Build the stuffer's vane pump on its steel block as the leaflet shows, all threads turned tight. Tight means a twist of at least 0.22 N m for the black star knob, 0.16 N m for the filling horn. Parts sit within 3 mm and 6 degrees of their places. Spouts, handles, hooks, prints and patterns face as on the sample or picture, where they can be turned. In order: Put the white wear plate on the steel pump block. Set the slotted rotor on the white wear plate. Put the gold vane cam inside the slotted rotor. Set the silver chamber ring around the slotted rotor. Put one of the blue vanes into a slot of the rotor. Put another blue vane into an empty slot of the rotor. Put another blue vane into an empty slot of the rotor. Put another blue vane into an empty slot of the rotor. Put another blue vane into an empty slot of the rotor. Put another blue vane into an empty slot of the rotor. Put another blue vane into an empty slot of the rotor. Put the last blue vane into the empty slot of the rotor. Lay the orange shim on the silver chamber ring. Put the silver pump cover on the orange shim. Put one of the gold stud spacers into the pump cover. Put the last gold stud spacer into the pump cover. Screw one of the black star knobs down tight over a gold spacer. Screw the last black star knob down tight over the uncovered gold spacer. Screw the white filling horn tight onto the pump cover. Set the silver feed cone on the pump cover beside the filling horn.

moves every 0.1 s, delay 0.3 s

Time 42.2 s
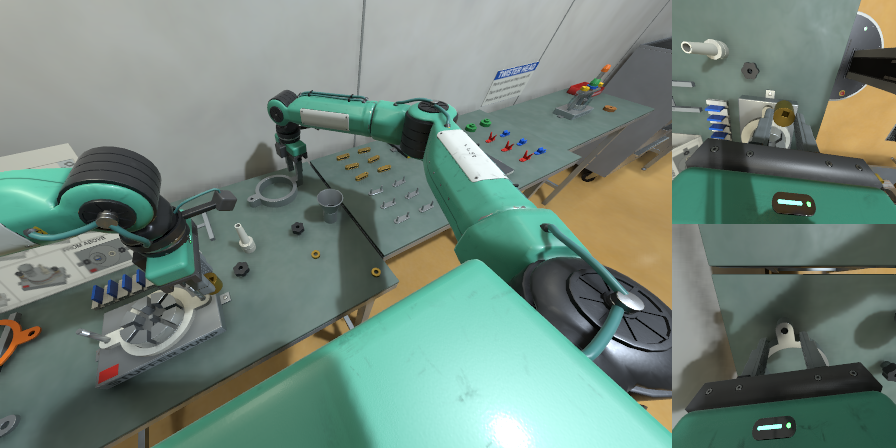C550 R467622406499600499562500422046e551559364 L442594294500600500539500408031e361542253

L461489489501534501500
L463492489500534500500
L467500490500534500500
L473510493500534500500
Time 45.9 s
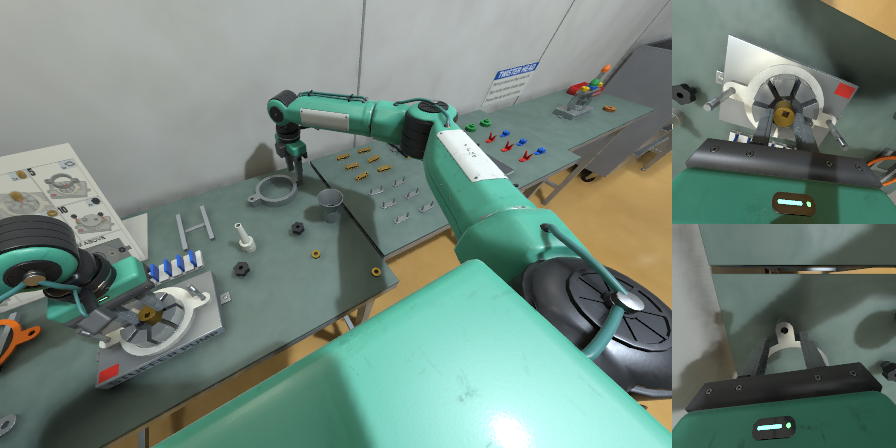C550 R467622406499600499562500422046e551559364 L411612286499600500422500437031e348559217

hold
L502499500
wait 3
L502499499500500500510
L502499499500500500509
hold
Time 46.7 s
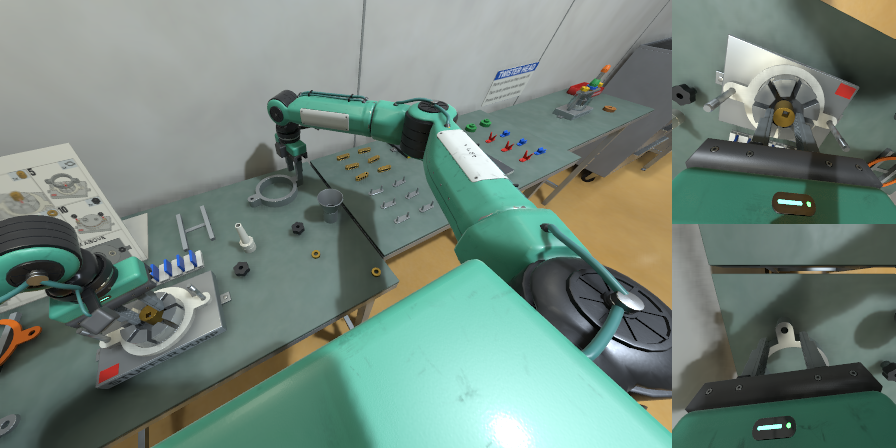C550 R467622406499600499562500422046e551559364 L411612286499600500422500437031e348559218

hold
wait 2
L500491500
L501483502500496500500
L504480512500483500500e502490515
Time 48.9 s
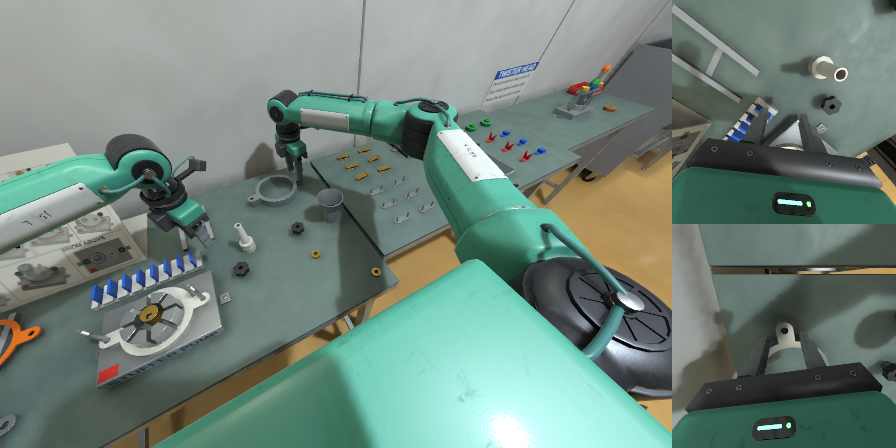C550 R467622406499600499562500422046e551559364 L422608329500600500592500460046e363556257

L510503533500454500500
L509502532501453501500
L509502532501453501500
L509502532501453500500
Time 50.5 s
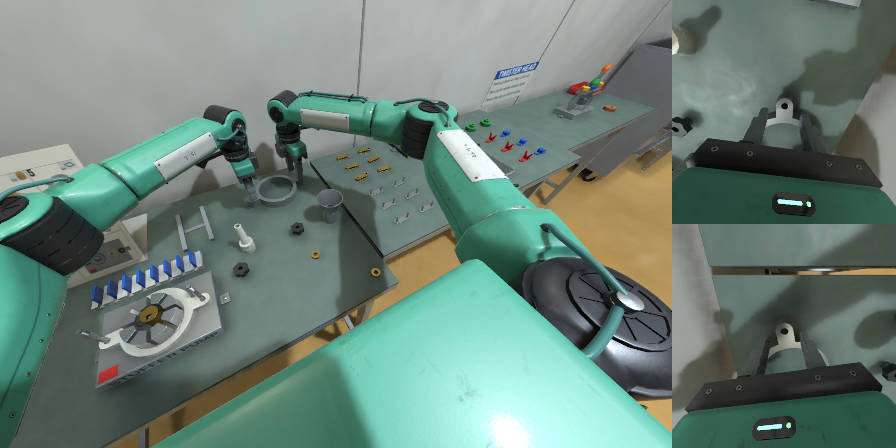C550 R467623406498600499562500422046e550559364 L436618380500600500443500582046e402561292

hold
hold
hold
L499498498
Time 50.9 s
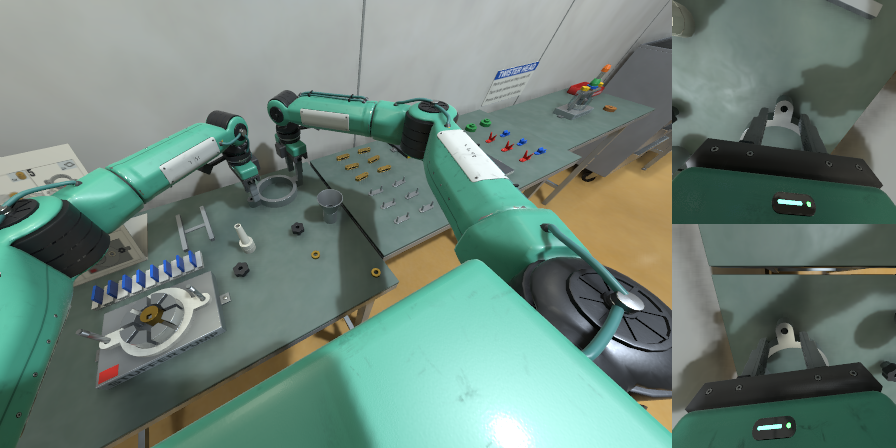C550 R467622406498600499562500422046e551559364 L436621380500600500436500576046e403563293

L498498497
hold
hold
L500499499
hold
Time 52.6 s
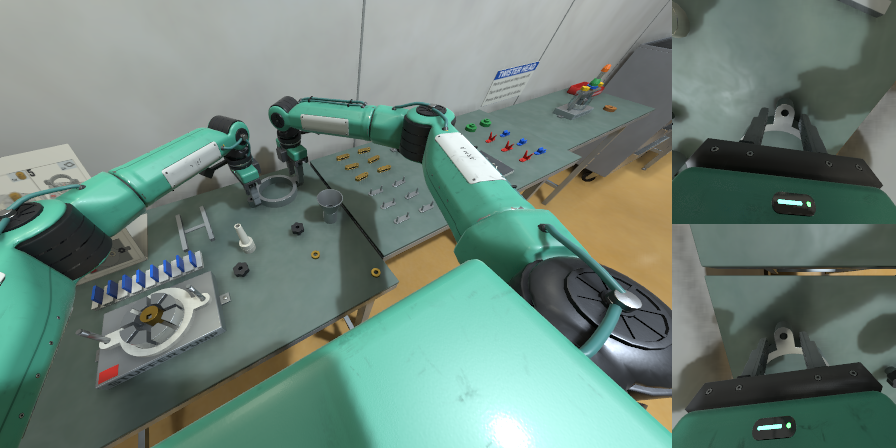C550 R468627406500600499562500422046e550561364 L436624380500600500436500577046e402564292

hold
hold
hold
R500499499500500500460 L499498498501500500460
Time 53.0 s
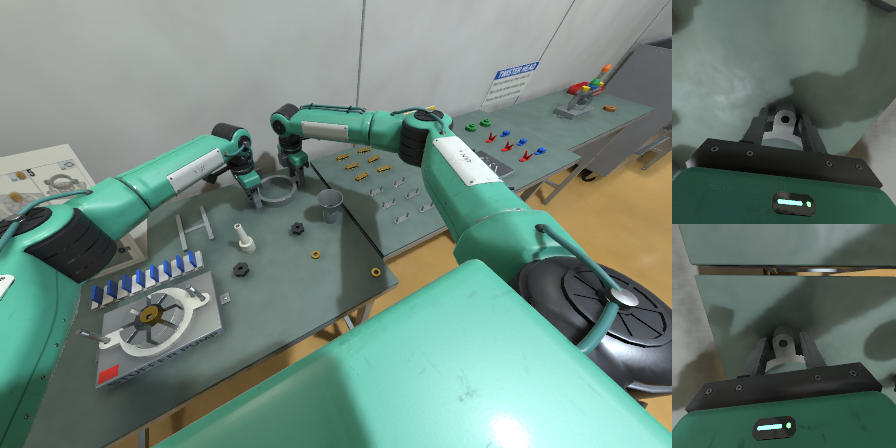C550 R468631406500600499563500422046e550563363 L436628380500600500436500577046e403566292

R500499499500500500460 L499498498501500500460
R500499498500500500460 L499499498500500500460
R499498498500500500472 L500499499
hold
hold
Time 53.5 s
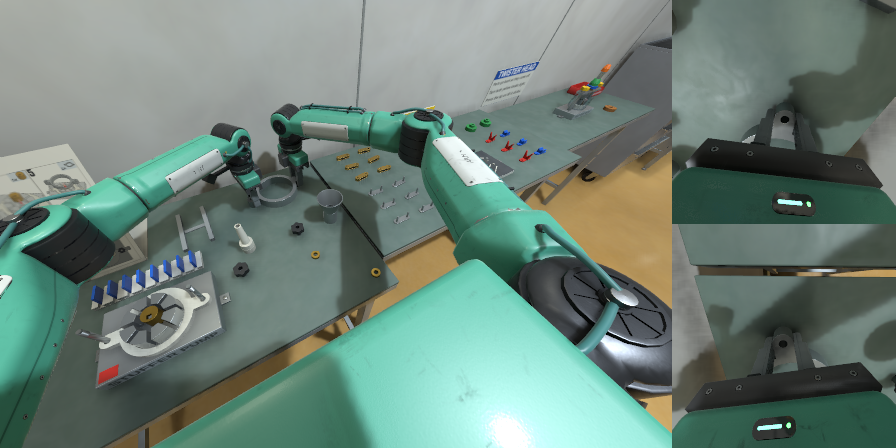C550 R468631406500600499563499422028e550563363 L435628380500600500436500577028e402566292

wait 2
R499490498 L500490499
R499480498 L500481499
R499469498 L501470499
R500465497 L501466497
R500463497 L501466497
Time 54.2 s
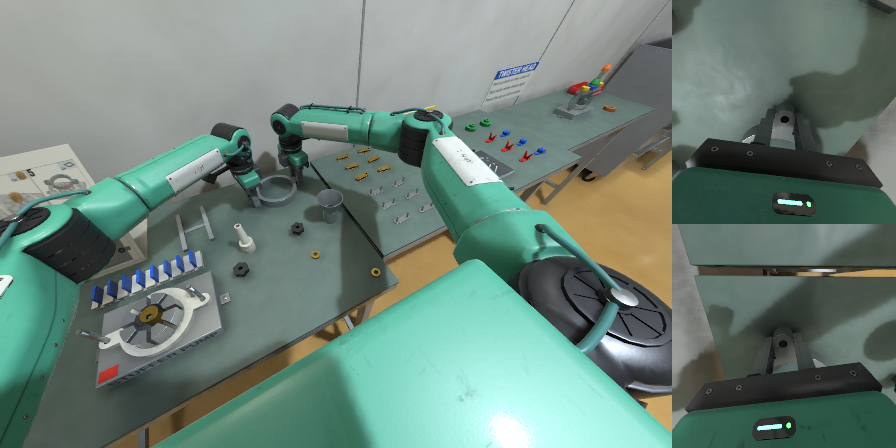C550 R468631405500600499563499422028e550563363 L435627380500600500436500577028e402566292

R499466498 L500468498
R499468498e496486500 L500468499e504492501
R499469498e495486499 L500469499e505483503
R500469498e497489499 L500470498
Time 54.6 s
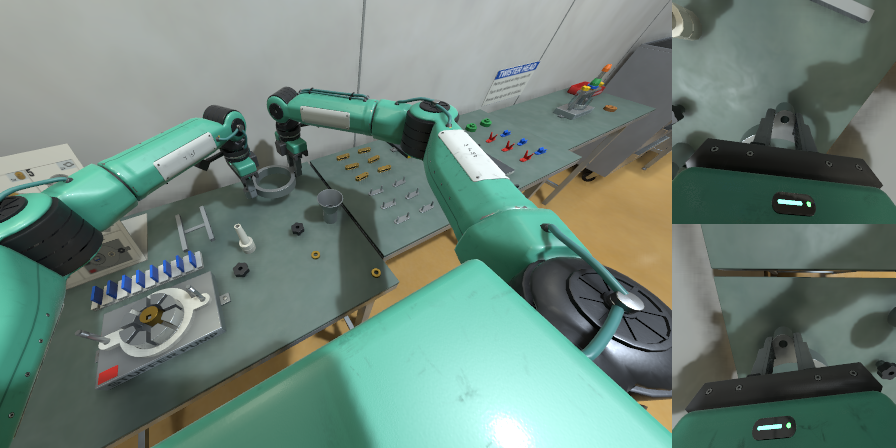C550 R468619405500600499563499422028e551558363 L436616379500600500436500577028e401560292

R499469498e495490499 L500469498
R499472498e494490499 L500473498
R499478498e494492499 L500478498
R499485498e495494499 L500485498
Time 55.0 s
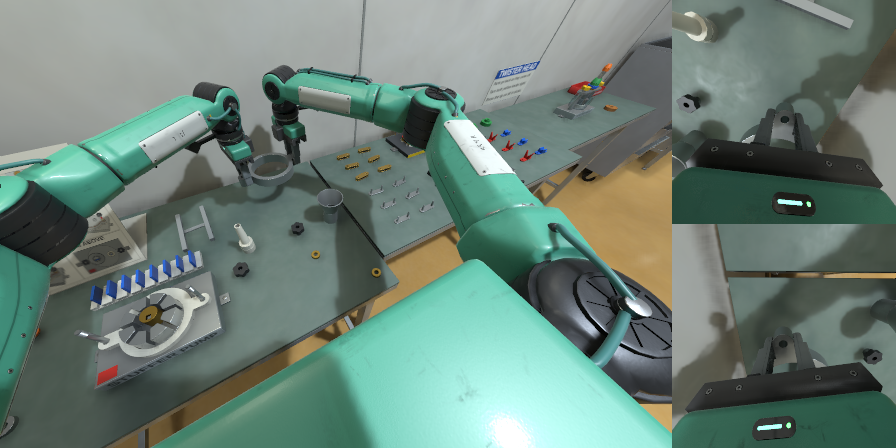C550 R468607406500600499563499422028e551553363 L436604379500600500436500577028e402553292

Re496497499
R500496498
hold
hold
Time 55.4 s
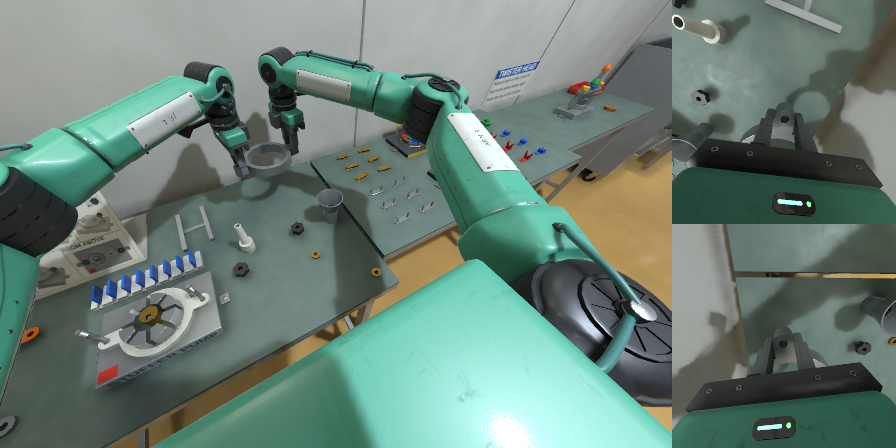C550 R468599406499600499563499422028e551549363 L436596379500600500436500577028e402549292

B494504497
B483510492
B470517487
B459522483
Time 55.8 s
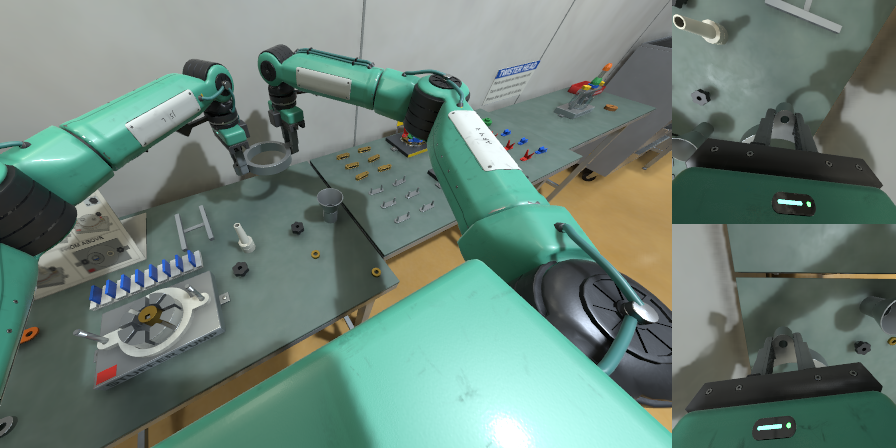C550 R468599406500600499563499422028e551548363 L436596379500600500436500577028e402548292

B451527479
B446531477
B444532476
B445531476
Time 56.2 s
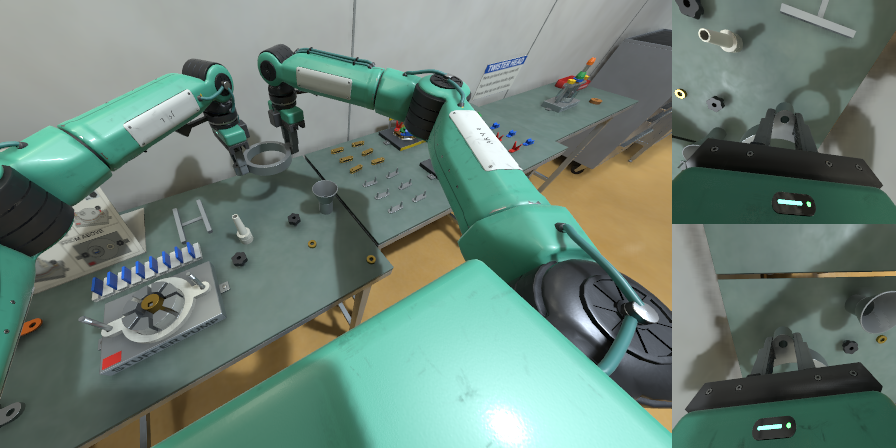C550 R468599405500600498563499422028e551547362 L436596378500600500436500577028e402548290

B449529477
B456525480
L500498500 B465519485
B477513490
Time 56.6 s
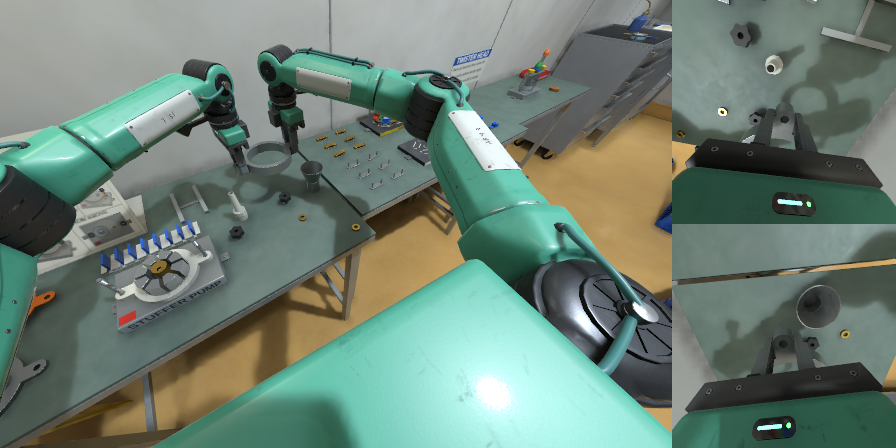C550 R468599406500600499563499422028e551548363 L436596379500600500436500577028e402548292

B490506495
hold
hold
hold
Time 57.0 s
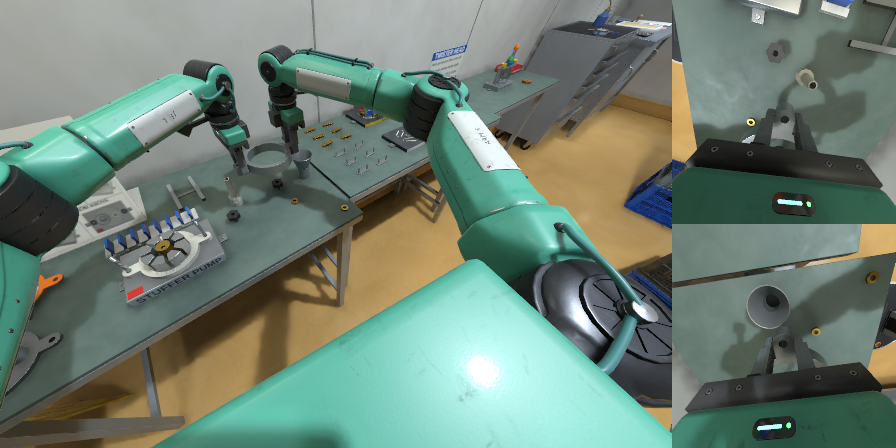C550 R468598407499600499563500422028e550548364 L435595380500600500436500577028e402549293

hold
hold
hold
hold
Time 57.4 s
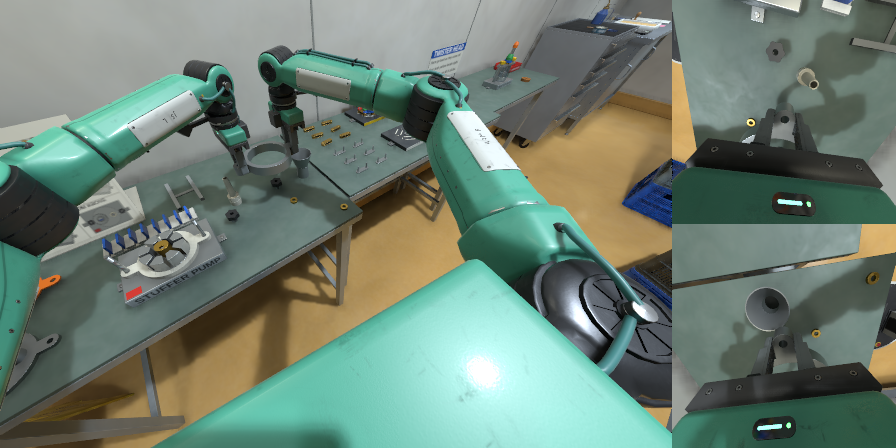C550 R468599406500600498563499422028e551548362 L436596379500600499436500577028e403549291

hold
hold
hold
R494495490 L494496490
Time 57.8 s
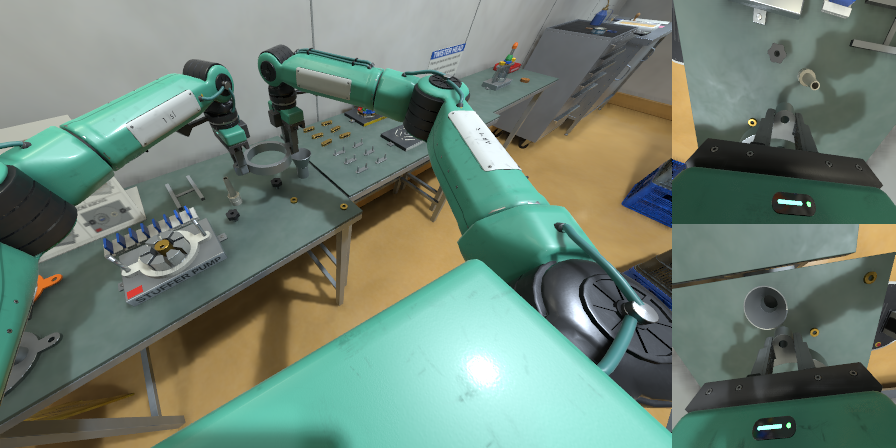C550 R468599406499600499563499422028e551548363 L436596379500600500436500577028e402548292

R487496482 L487496482
R476496470 L476497470
R469495461500501500500 L468496462
R465495455e475500498 L464496456500501500500
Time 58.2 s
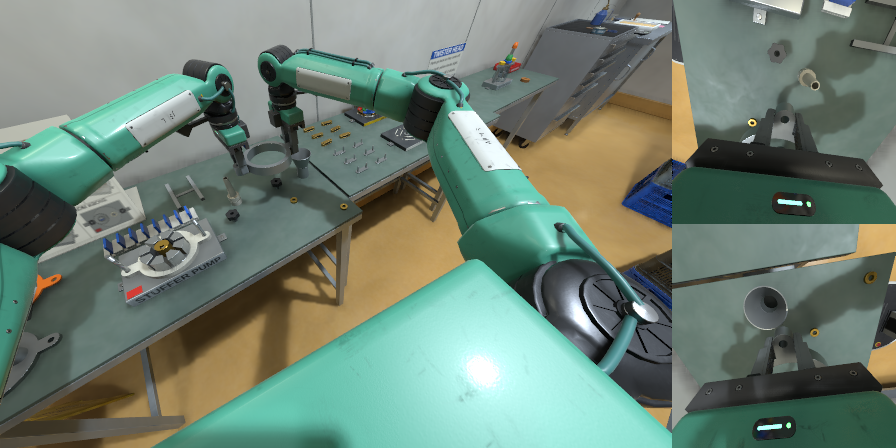C550 R467599405499600499563499422028e550548363 L435596378500600500436500577028e401548291

R464495454e472499497 L463496454
R464496454500500500500e472498495 L464496454
R464496455e469498494 L464496455500501500500
R465496455e468498493 L464496455
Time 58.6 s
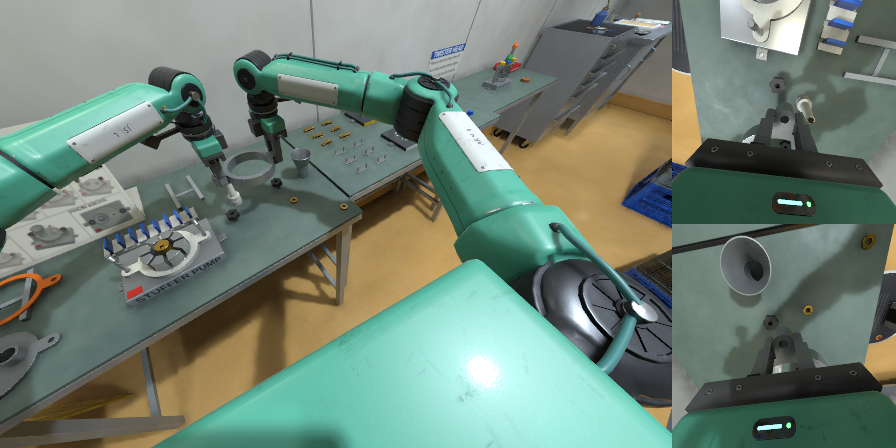C550 R456598391500600499562499422028e544548362 L424596365499600500436499577028e384549280

R465496455500500500500e466500492 L464496455
R465497454500501500500e464500490 L464497455
R465496455e463499488 L464496455499501500500
R465496455e462499486 L464496455
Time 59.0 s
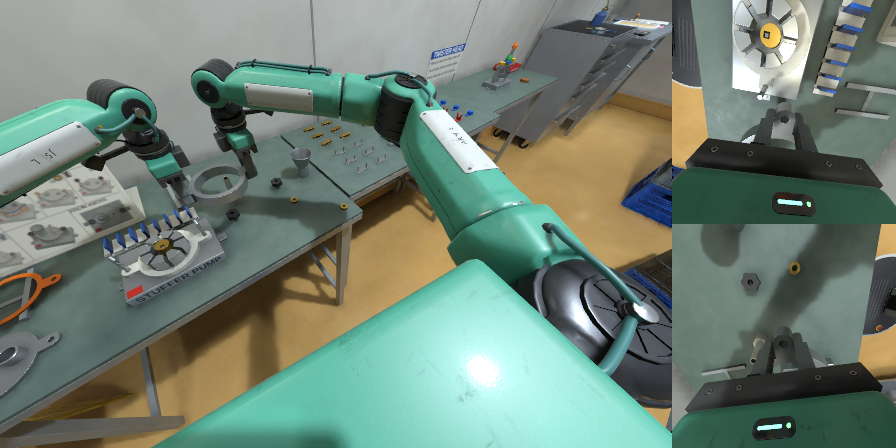C550 R441598373500600499562499421028e533546360 L409595347499600501437499577028e368550263

R465496456e461499484 L465496456
R467497458e463499483 L466497458500501500500
R471498462501501501500e466499483 L470498462
R481503474e476504488 L480502474
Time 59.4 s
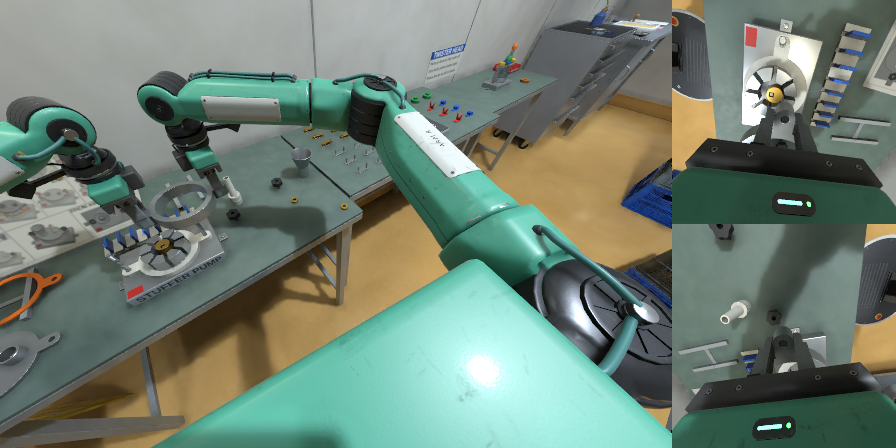C550 R426597354500600498561499421028e519546356 L394595329500600500438499578028e356550244

R492508487500500501500e487507494 L491508486
R499506497e496506498 L499506496
R502501500e498503499
Re497502499
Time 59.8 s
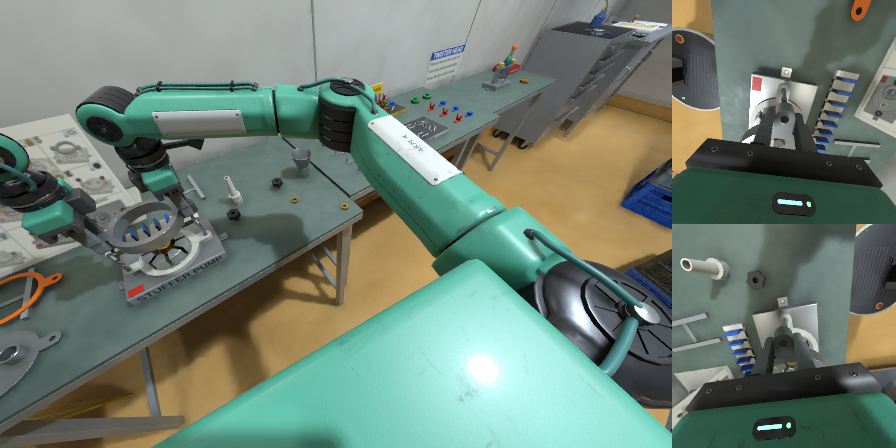C550 R414598340500600499560499420028e507546350 L382596314500600501438499579028e351552227

hold
hold
hold
hold
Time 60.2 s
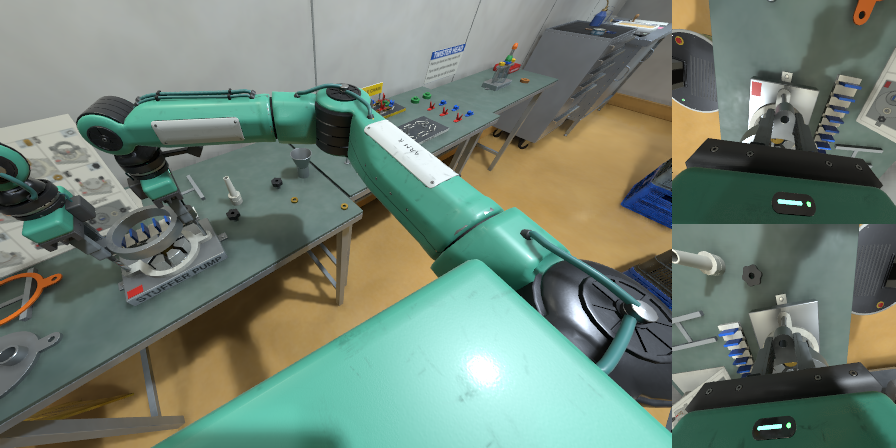C550 R413601338500600498560499420028e506547349 L381599313500600501438499579028e350553225

hold
hold
hold
hold
hold
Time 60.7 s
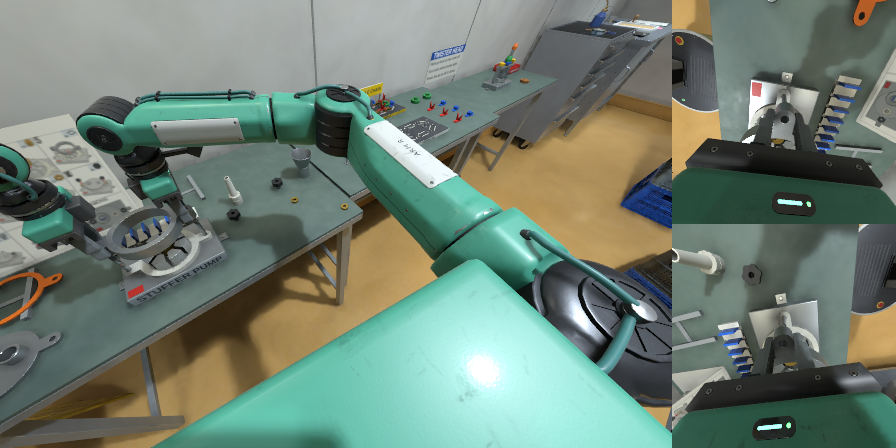C550 R413601338500600498560499420028e506548350 L381599313500600501438499579028e350553225

R503497500 L502497500
R504498500500501501500 L503497500499501500500
R504499500 L503498501
R503500500 L503499500
R502501500 L502501499
R502502499 L502502498
R502502499 L502502499
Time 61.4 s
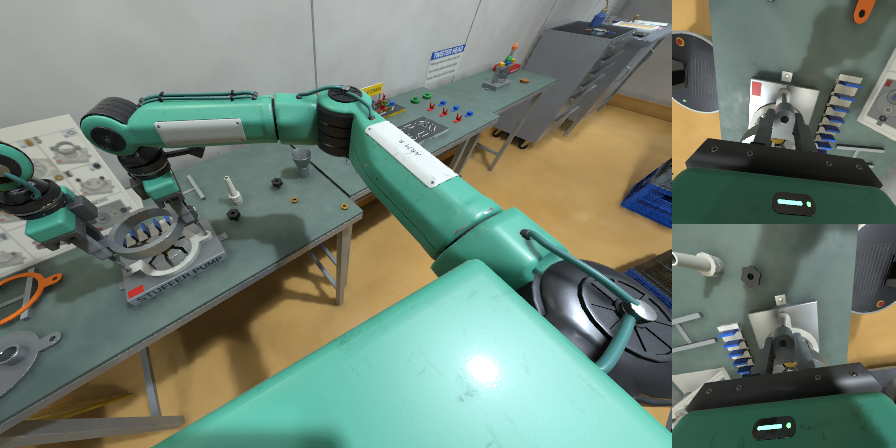C550 R414601339500600498560498420028e506548350 L381599314499600500439500579028e350553226

R502503500 L502503499
R502503500 L502503499
R502503499e498501499 L502503499
R502502499e498500499 L501502499
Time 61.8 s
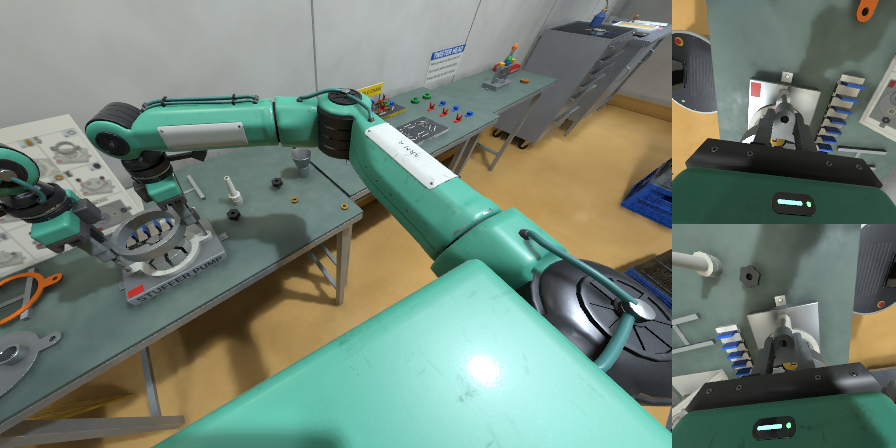C550 R414603339500600498560498420028e506549350 L381601314500600500439500579028e350554226

R502502499e500504500 L501502499
R502502499e499504500 L501502499
R502503500e500504500 L502503499
R502503500e497502499 L502503499
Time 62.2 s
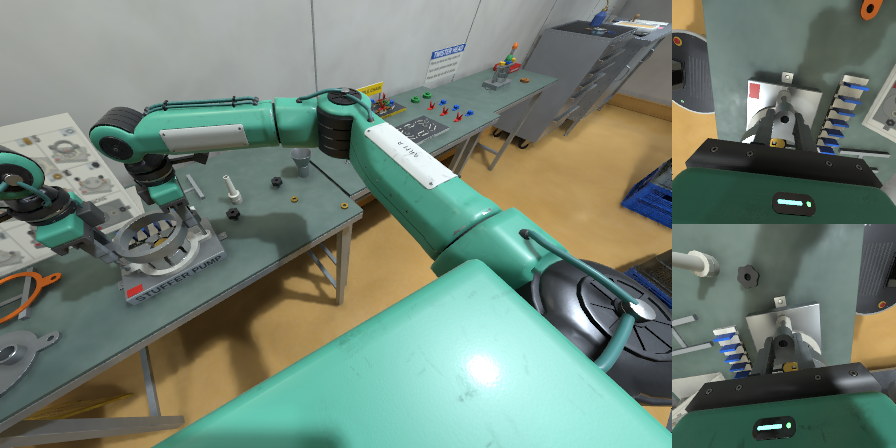C550 R414605339500600498560498420028e506549350 L381603314500600500439500579028e350555226

R502502500 L501502499
R502502499 L501502498
R502502499 L501502498
R502502500 L502502499
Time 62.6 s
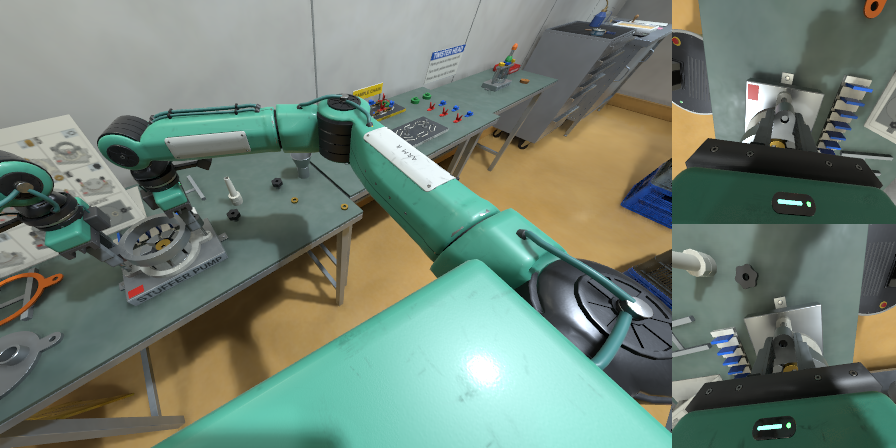C550 R414609339500600498560498420028e506551350 L381607314500600500439500579028e350556226

R502502500 L501502499
R502503500 L501503499
R502503499 L501503499
R502503499 L501503498
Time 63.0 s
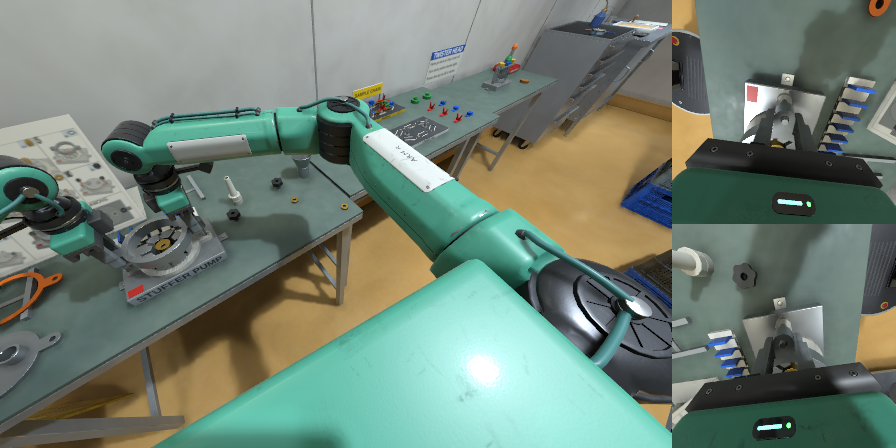C550 R414611339500600498560499420028e506552351 L381609314500600500439500579028e350557226

R502502499 L502502498
R502502500 L502502499
R502502500 L501502499
R502503500 L501503499
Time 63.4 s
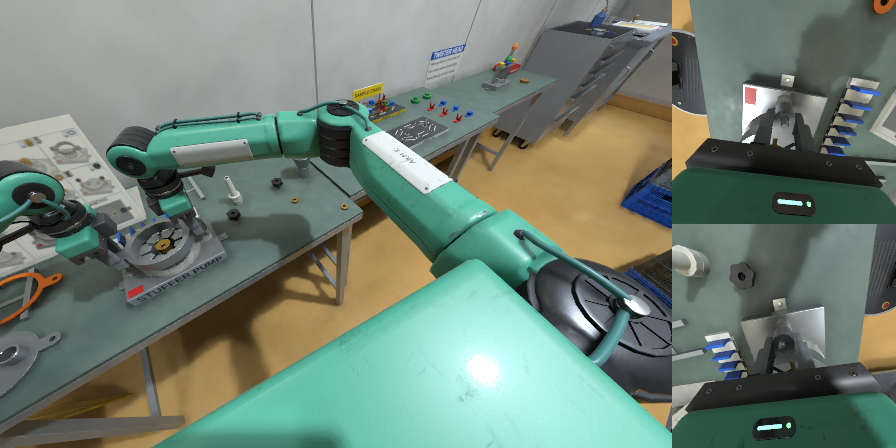C550 R414614339500600498560498420028e506554350 L381611314500600500439500579028e350558226

R502503499 L501503499
R502503499 L501503499
R502502499 L501502498
R502502500 L502502498
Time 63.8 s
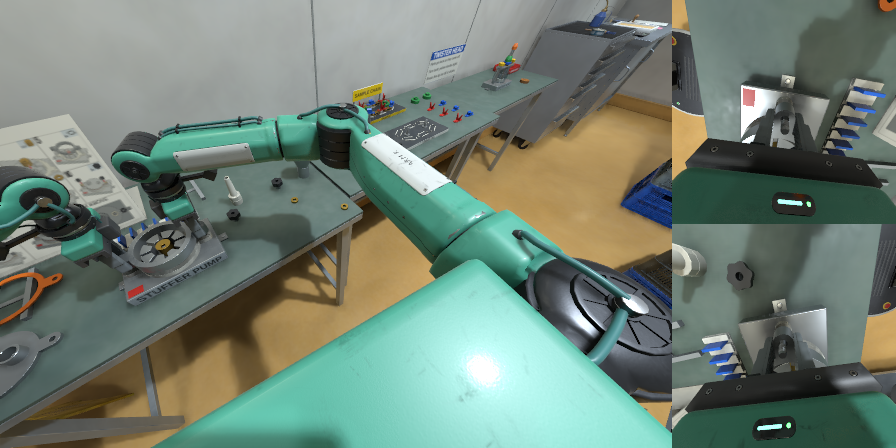C550 R414616339500600498560499420028e506555351 L381614314500600500439500579028e350559226

R502502500 L502502499
hold
hold
R502500499500500500510 L501499499500500500510
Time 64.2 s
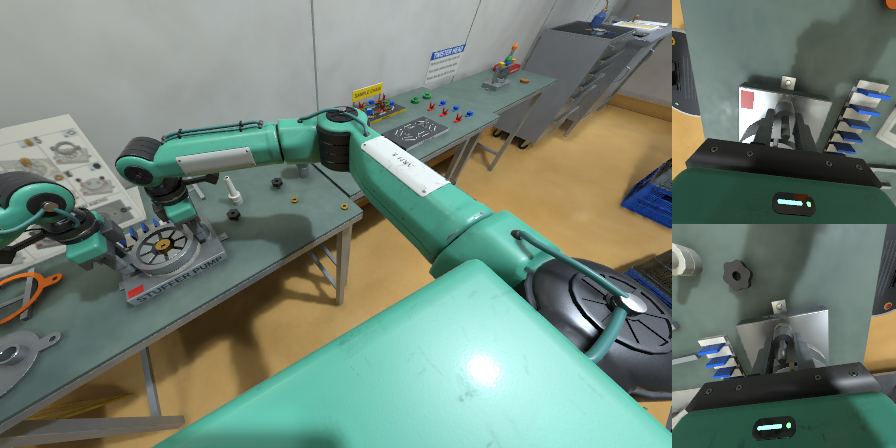C550 R414618339500600498560499420028e506557351 L381616314500600500439500579028e350560226

hold
hold
R501499500
hold
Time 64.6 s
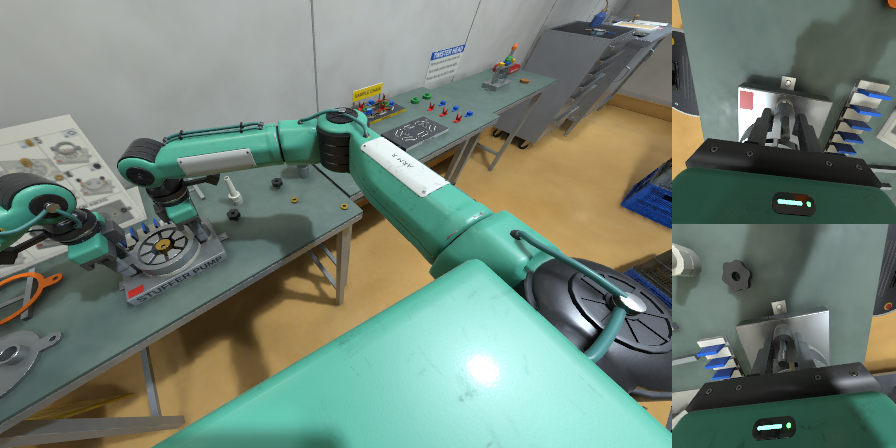C550 R414619339500600498560498420038e506557351 L381617314500600500439499579038e350560226

hold
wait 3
R503499500 L503499500
L504499501
hold
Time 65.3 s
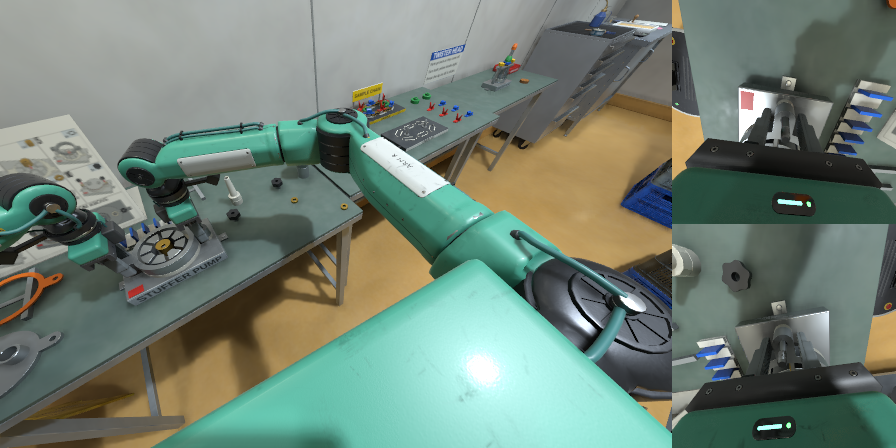C550 R414619339500600498560498420038e506558351 L381617314500600500439500579038e350560226

hold
hold
R501491500 L501490499
R502482500 L501479499
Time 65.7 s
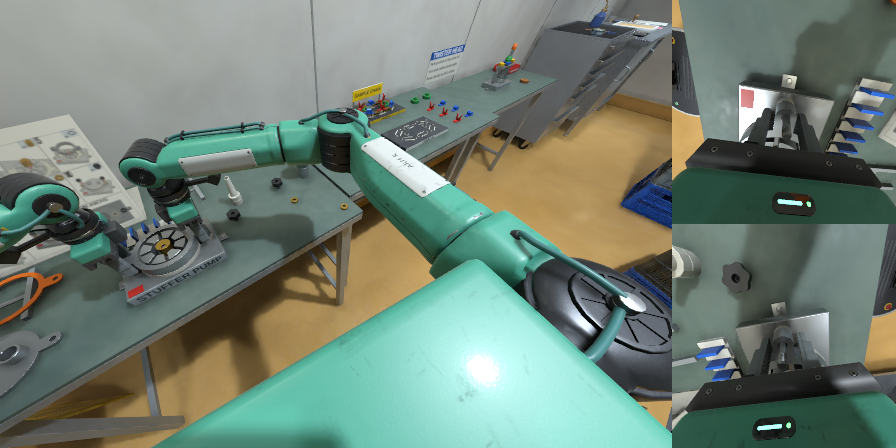C550 R414619339500600498560498420038e506558351 L382617314500600500439500579038e350560227

R505467500e502482501 L501463500e500494502
R510458501e508476503 L501451500e501480503
R521456505 L502443501500501500500e502472506
R534464508 L502444503500504500480
R544474511 L501459514499516500500
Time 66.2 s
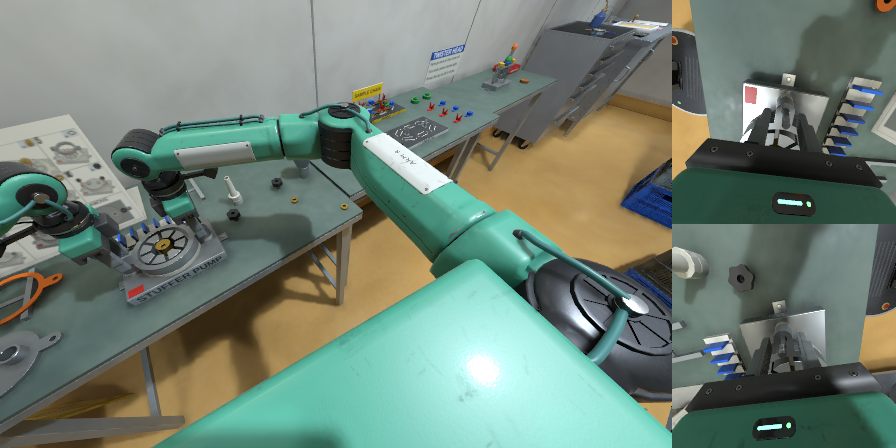C550 R415613339500600498560498420038e507554351 L382609314500600500439500579038e350559227

R549483512 L500477526499528500500
R551488512 L500498533500535500500
R552488512e550496513 L500511536500538500500
R552487512500500500500e550495510 L500518535500540500500
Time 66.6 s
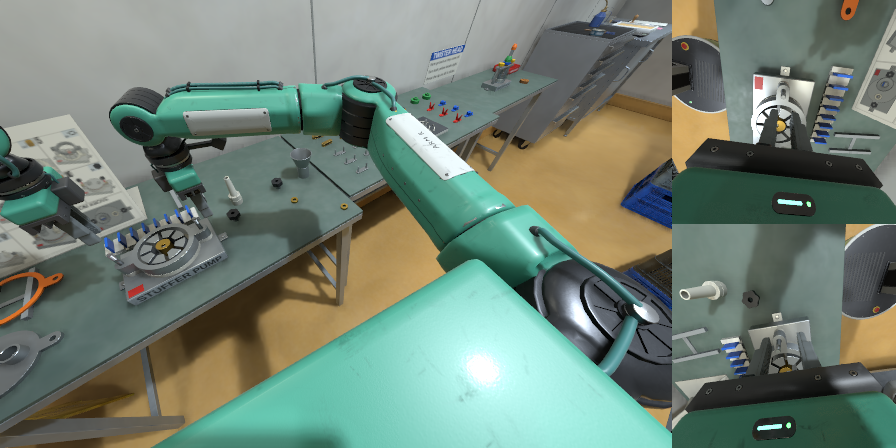C550 R426597343499600498560499420038e519546357 L381588317500600500447500585018e351549230

R552487512e549494507 L500519535501540500500
R552488512 L500520535501539500500
R550489511 L500520536501539501500
R545496510 L500521536501540501500
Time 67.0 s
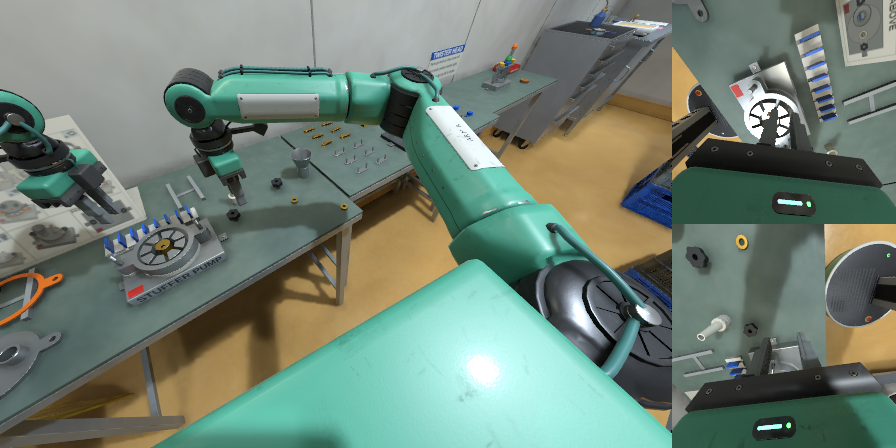C550 R447592348499600499560500420038e539544362 L381591331501600499497501600018e355550242

R536504508 L499523535501538500500
R521511504 L499531529501532500500
R508513501 L499539522501525500500
R501510499 L499536511501515501500
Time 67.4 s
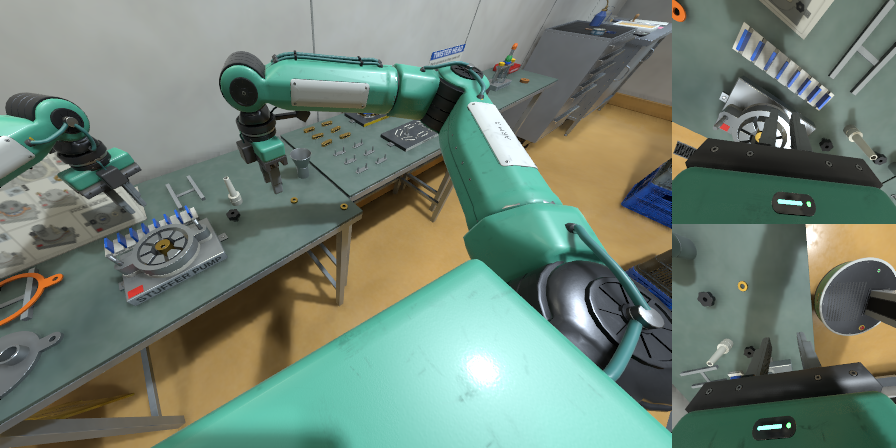C550 R467589353499600499560500420038e559544363 L380599346500600500551500586018e361554255

L499526503
L500511499501501500500
hold
L501499499
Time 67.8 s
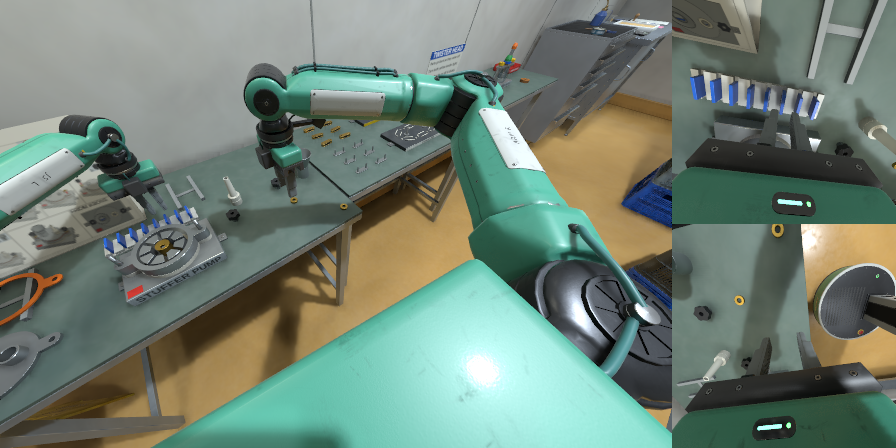C550 R472594354499600499560500420038e565547363 L380614356500600500579500562018e367560263

hold
hold
hold
R500499498 L500499499
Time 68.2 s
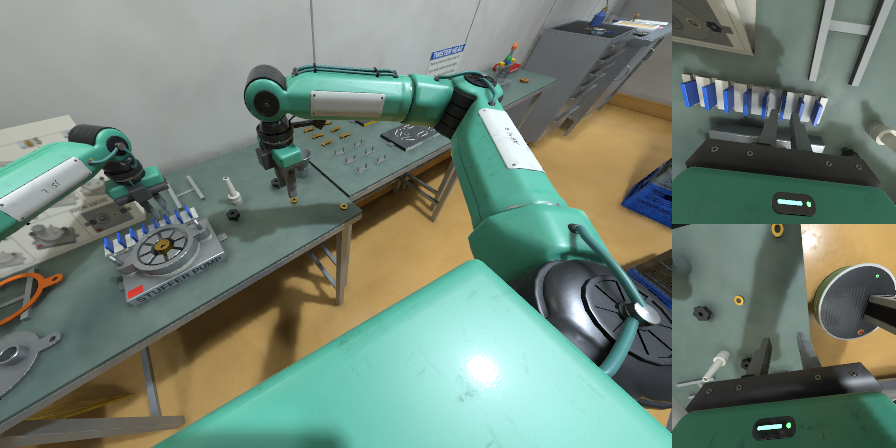C550 R472594354499600499560500420038e565547363 L379617356500600500579499561018e367562263

R499499498
hold
hold
hold
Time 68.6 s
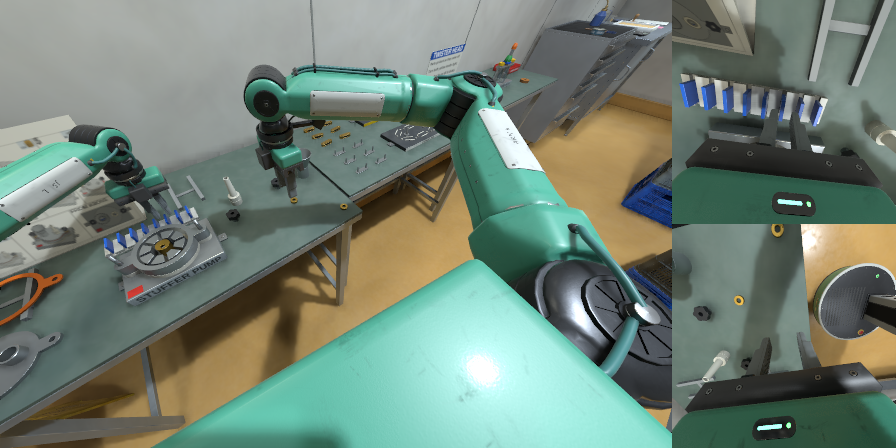C550 R472594354499600499560500420038e564547363 L379617356500600500579499561018e367562263

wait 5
L500501498
L500503498
L500506498
L500508499
L500507499
